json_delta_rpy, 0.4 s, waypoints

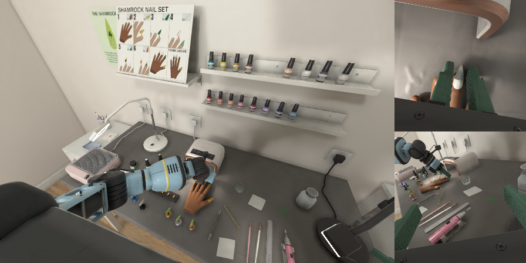R 345 -383 162, 57 82 -7, 82 -57 -9, 110. L 569 130 27, 46 -8 -89, -17 -99 0, 19. Base. Head 19 38. Camera 113 28 692, 75 26 -61, 32 -95 0

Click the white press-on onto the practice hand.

{"left": {"position": {"x": -0.1, "y": 0.2, "z": 0.0}, "rotation": {"roll": -1.0, "pitch": 0.5, "yaw": 2.4}}, "base": {"forward": 0.0, "left": 0.2, "turn_left": 0.0}, "head": {"pan": -0.1, "tilt": 0.1}}
